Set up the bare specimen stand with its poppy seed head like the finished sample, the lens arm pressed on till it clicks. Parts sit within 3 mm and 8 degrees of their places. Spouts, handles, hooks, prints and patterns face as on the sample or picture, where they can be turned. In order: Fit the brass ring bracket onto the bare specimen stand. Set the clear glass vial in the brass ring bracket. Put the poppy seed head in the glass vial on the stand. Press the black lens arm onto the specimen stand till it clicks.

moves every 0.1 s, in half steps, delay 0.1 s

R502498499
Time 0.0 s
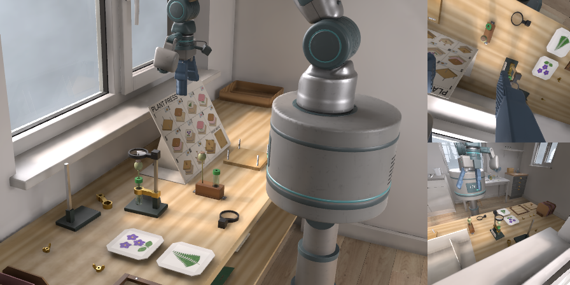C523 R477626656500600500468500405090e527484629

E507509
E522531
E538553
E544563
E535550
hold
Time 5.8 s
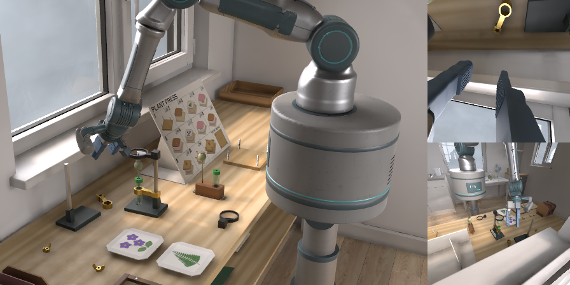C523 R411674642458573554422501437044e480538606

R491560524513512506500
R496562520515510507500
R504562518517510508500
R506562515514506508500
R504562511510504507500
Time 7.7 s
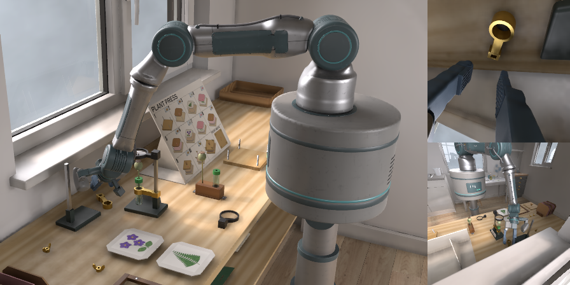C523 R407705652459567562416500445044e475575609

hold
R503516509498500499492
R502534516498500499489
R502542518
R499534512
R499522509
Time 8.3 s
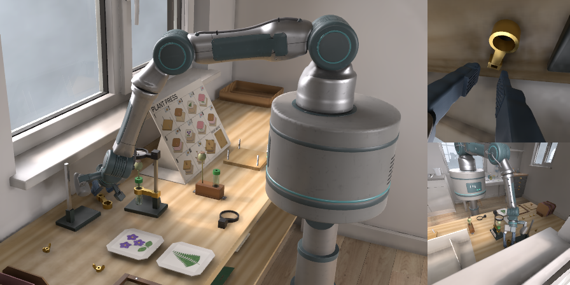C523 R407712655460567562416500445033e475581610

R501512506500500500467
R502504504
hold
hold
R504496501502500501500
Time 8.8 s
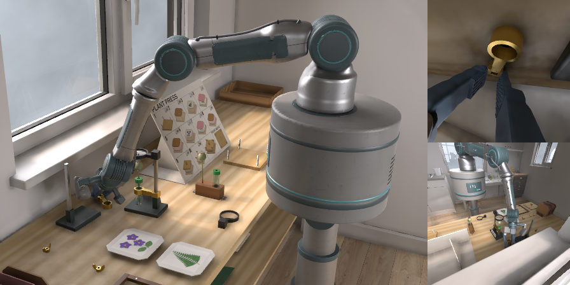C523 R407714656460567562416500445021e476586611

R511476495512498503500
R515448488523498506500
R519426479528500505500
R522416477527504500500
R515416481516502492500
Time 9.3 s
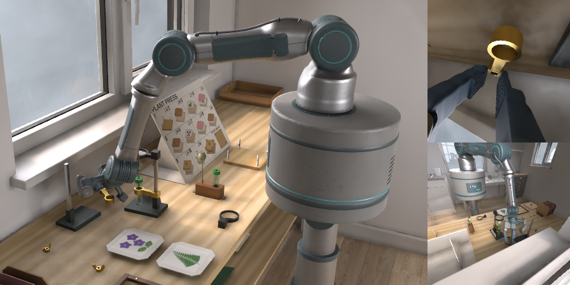C523 R409704653457556571417506445021e475581606

R503416487502500488500
R490416493490492488500
R482418493483482492500
R476422487479468496500
R479426478479460498500
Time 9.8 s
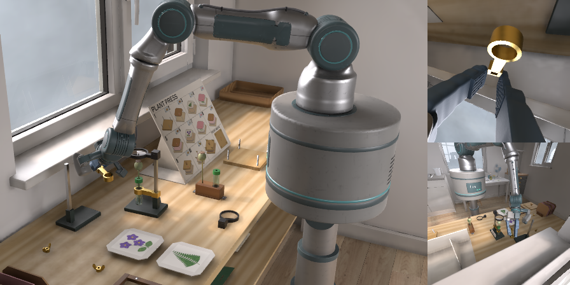C523 R407684649456562565423510437020e475559605

R486436472483454499500
R491446466486452499500
R492454459489450498500
R490454457493450500500
R487454453496450500500
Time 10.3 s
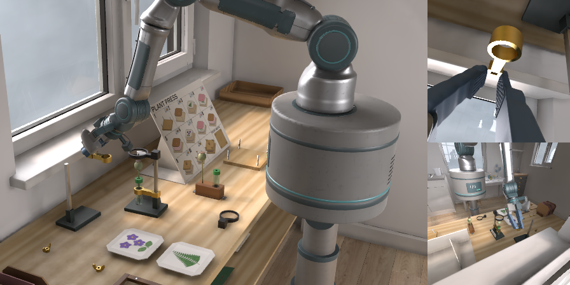C523 R403669641436569534455502411020e480538613

R481454451497448503500
R481454449499446504500
R482458449501446504500
R483460450501448504500
R486466453500450504500
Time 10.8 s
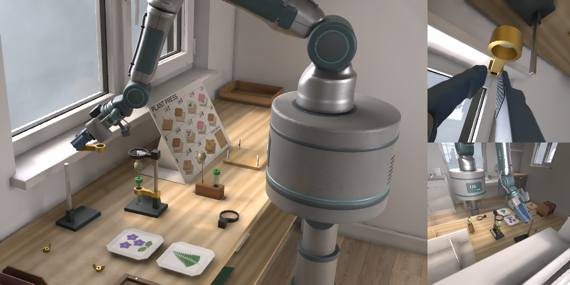C523 R398659628426567501499501400021e484528619

R492472458500450504500
R498476459500450502500
R500482463500450502500
R500486466499450502500
R500496470502448501500
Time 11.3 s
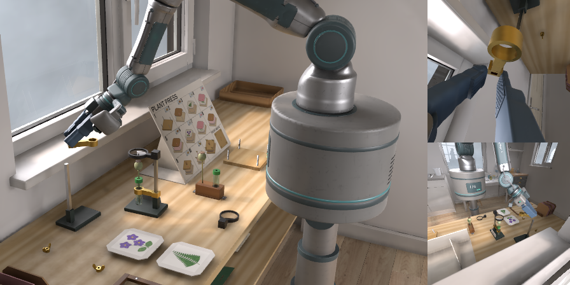C523 R397653617431566470541501409021e486527624

R498502470502444501500
R501514469500440500500
R505522473500440500500
R509528480500448497500
R510528487499458496500
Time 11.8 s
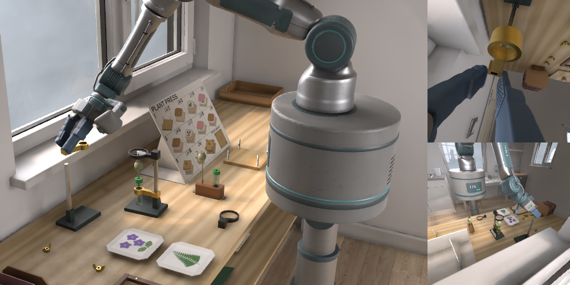C523 R396657610454566441580502440021e484537630

R508518495501476497500
hold
hold
hold
hold
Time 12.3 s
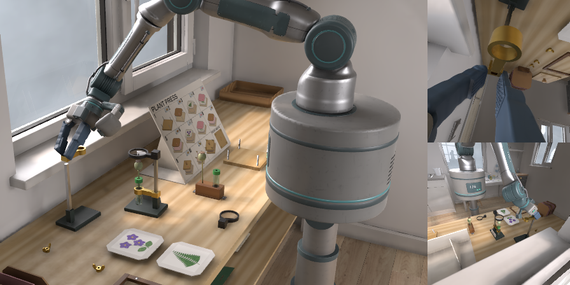C523 R397660609465567435588500452021e481546632

hold
R502498499
R501498497
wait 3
E500493
E500473
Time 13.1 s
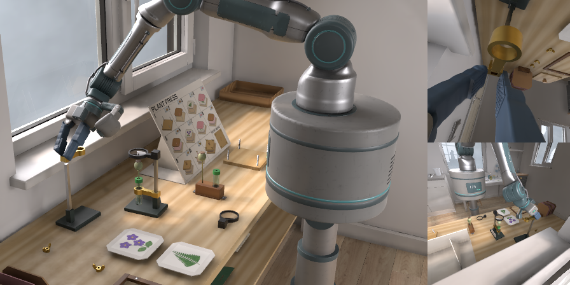C523 R397661608465567435588500452021e481546631

E500451
E500440
E500452
hold
hold
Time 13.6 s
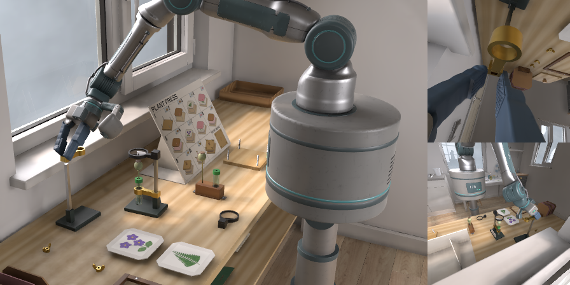C523 R397661608464567435588500452021e481546631

hold
hold
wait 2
R502500499499500498500
R500506500
R502512499499500498500
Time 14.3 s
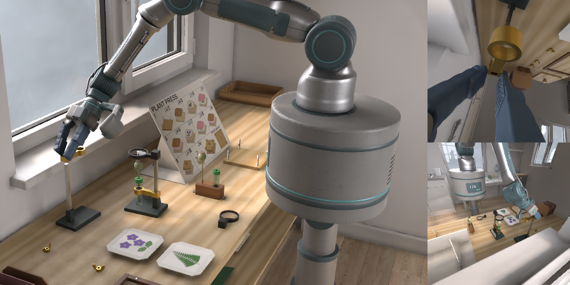C523 R397661608465567435588500452021e481546631

R502512499
R502510499
R503510501
R503510501
hold
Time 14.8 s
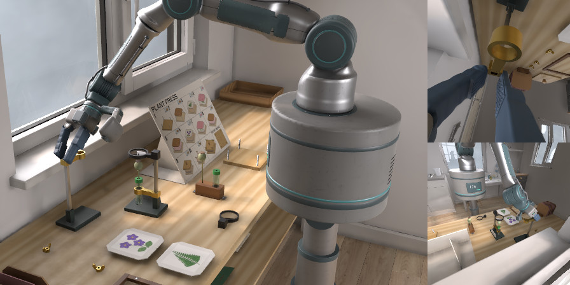C523 R397664608465567434588498452020e481550632

hold
hold
R502522499
R502554499
R502580499
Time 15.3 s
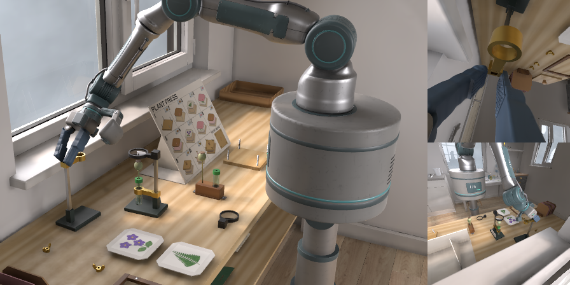C523 R397666608466567434588498452020e480552632

R500586500
R500590500
R502588499
R501580502
R501568502
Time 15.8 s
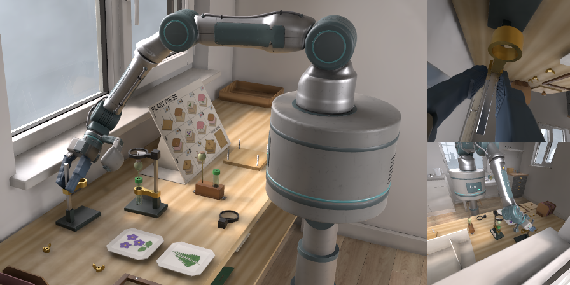C523 R397689608466567434588498453020e479573632

R500548500
R500528500
hold
R501500502
hold
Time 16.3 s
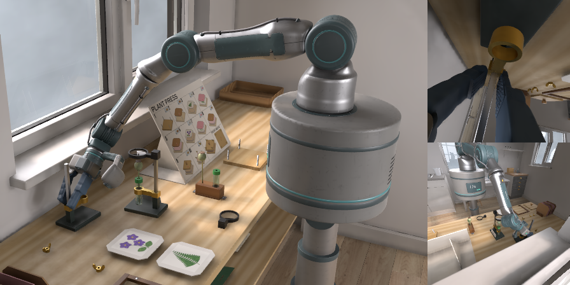C523 R397701608466567434588498452021e480586632

hold
R500502500500500500514
hold
R500500500
hold
R500482500
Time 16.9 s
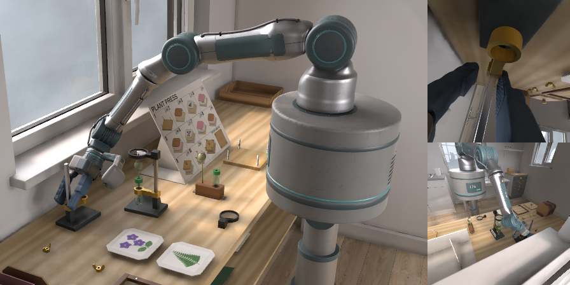C523 R397701608466567434588498453035e480587632

R502456499
R508428502500504500500
R519410505499508498500
R536404519499516494500
R557400536497526490500
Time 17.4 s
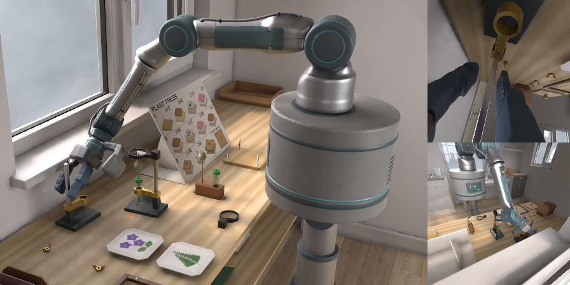C523 R398690609464567435586498450035e479572633

R576404553498536489503
R589416562497538490500
R598432564498538489500
R605444566499538489500
R611452562501538488500
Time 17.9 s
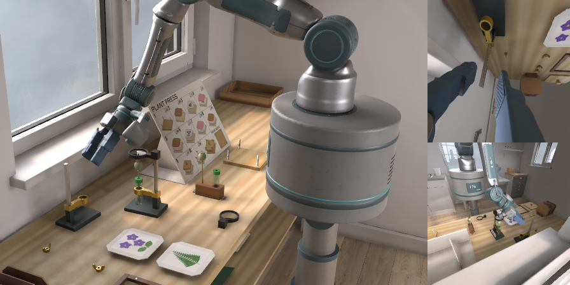C523 R417668622451569447567490426038e487537640

R617460559503538488500
R621470554505538487500
R626478552507540484503
R628488552507540481500
R629500550509542478500
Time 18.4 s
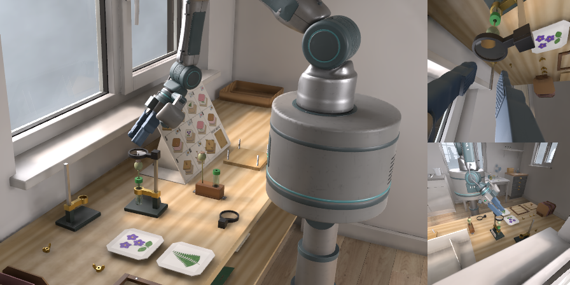C523 R446659637444576468536488408038e501517646

R630512551508542475504
R630522549506540473500
R629534550506538470500
R626544547506538470500
R618560544506536468500
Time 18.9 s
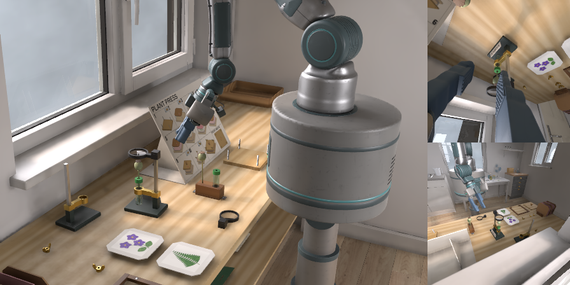C523 R479662650454588491499490401042e511510653

R608578544506532465500
R584588539505526469503
R553588529505518474500
R532574519503510481500
R515552510501506487500
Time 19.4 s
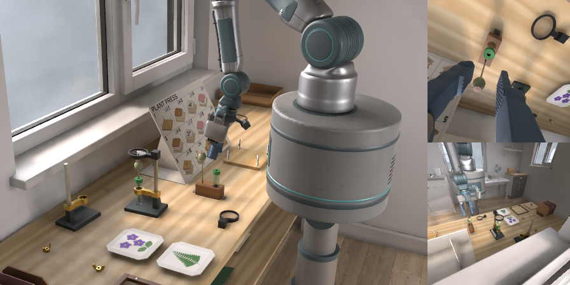C523 R502682660477597504473497404044e509525665

R507530504
R502512501501502498500
hold
hold
hold
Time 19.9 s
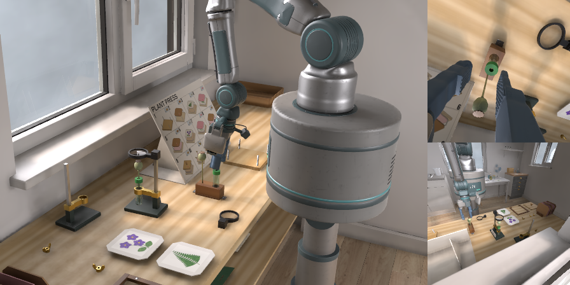C523 R504690662483599505470499405045e506532667

R501498497
hold
R501498496
R501498496
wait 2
R502520499500500500491
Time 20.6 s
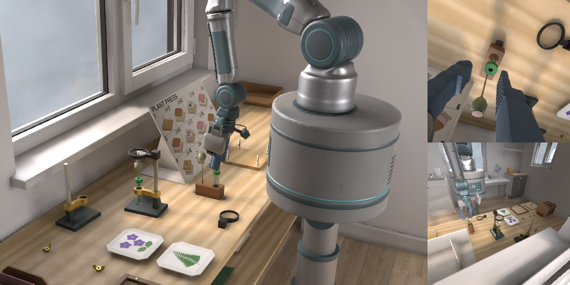C523 R504690662483599505470499405045e506532666

R503540503500500500490
R501542504
R502524501
R502510499
hold
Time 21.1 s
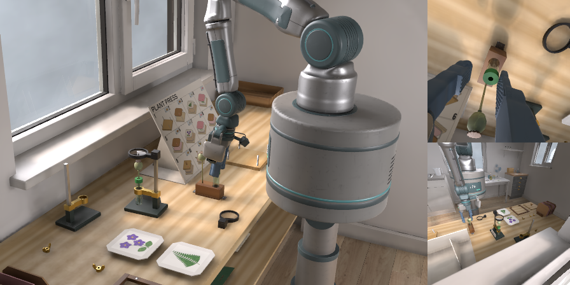C523 R504697663484599504470499405045e504540669

hold
R501498498500500500486
hold
hold
hold
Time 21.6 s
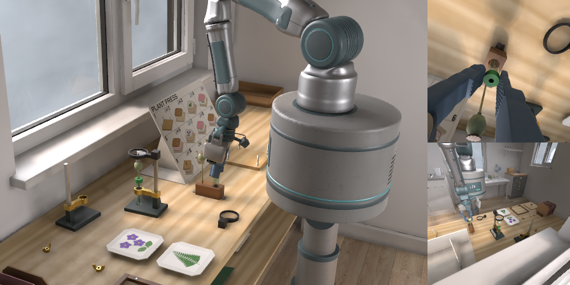C523 R504698663484599504470499405024e504540669

R501492498500500500496
R501472498
R501446498
R501424497
R496410493
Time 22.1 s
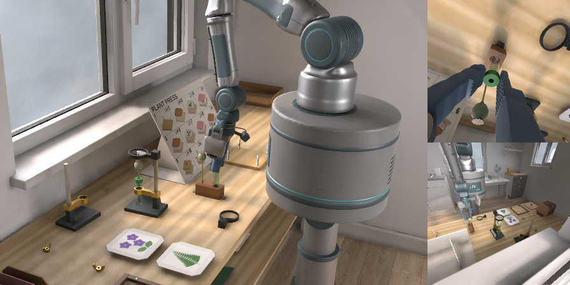C523 R504691663483599504470499405024e506535668

R481396481
R466388464
R450392446
R436402434502498499500
R426416424
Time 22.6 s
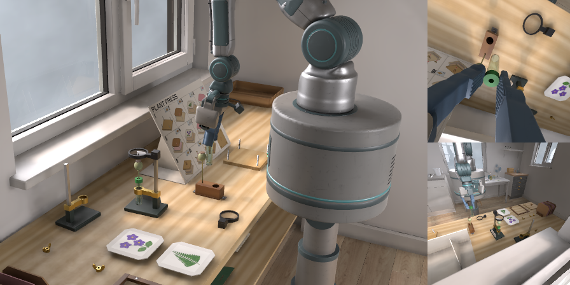C523 R496665655484599505470500405024e511508651

R419426420500496500500
R415434419500494500500
R412440420501490498500
R404448425503486497500
R397454430506484498500
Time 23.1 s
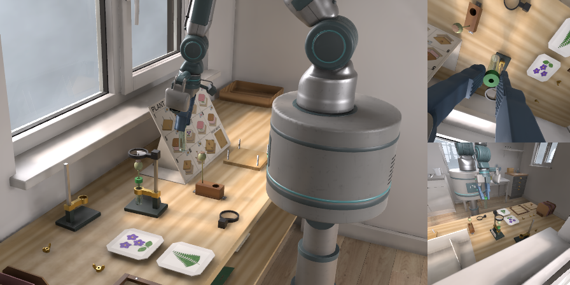C523 R474646636485599506475502403024e513493624

R388460441504482499500
R383464453502482500500
R377474467500482500500
R372482478500482500500
R370494488500480500500
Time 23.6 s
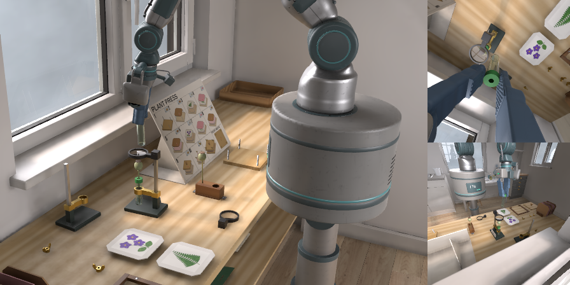C523 R444638623486599507491506401024e508495612

R372508498498480502500
R380534501498482504500
R392560503496482504500
R414590502496482504500
R436610503496482506500
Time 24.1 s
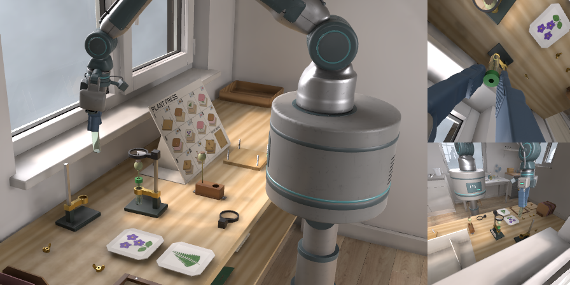C523 R412646622486599503508504400024e492513612

R462618502495484506500
R477612503495486505500
R491592503495490503500
R499568504498494502500
R504544503498496502500
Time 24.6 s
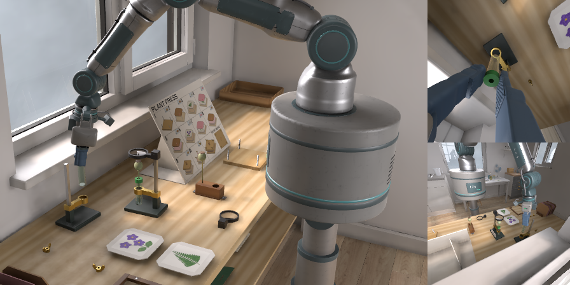C523 R404674622484599497520500402024e480539615

R503528503
R504514501500498502500
hold
R502496500
hold
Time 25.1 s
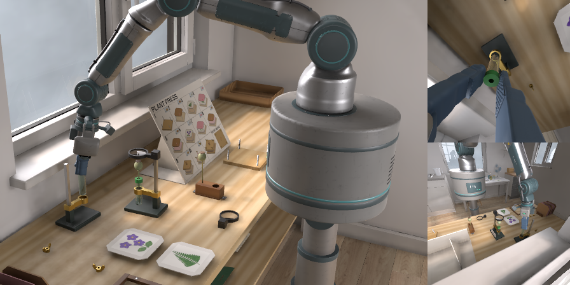C523 R404680622483599496522500402024e478545616

hold
hold
R503496503
R503496505
hold
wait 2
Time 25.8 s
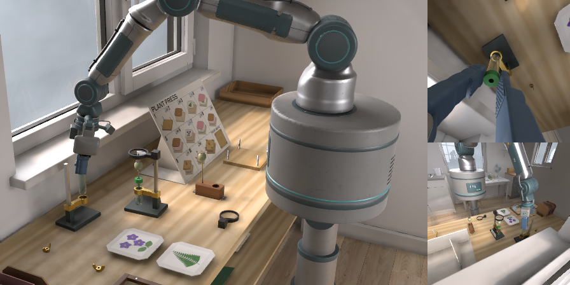C523 R404679623483599496522499402024e478545616

R502504499498502500500
R502512499496502499500
R502518500
R502520500
R504526501
R502532500
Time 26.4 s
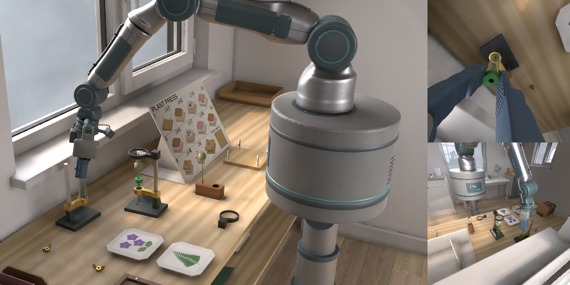C523 R403683623484599494521498402024e478548617

R502546500
R504554501
R504544501
R504526501
R502510500
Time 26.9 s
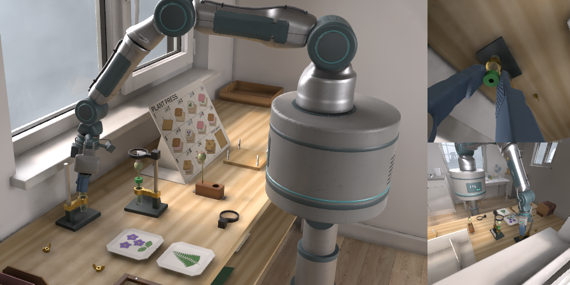C523 R404695623484599494521498402024e476558617

hold
hold
R504500501500500500511
hold
hold
hold
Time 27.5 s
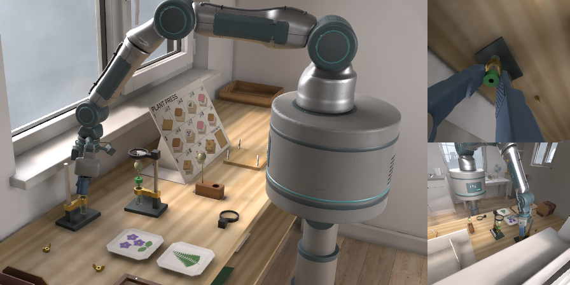C523 R404696623484599495521498402025e476560617

R502492500
R502470498
R505442497500502498500
R514410503499506496500
R528392512499512494503
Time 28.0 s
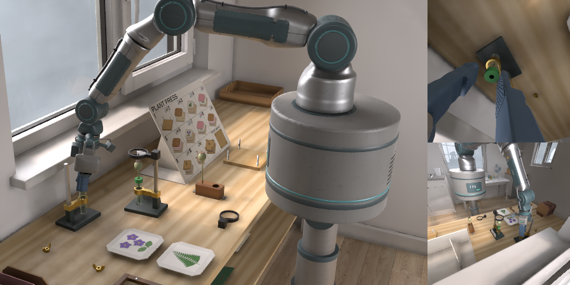C523 R404691622484599495520498402035e476555616

R554390527500518490500
R577402538500522488504
R598424550498526486500
R611444557497528486500
R619464562499528484500
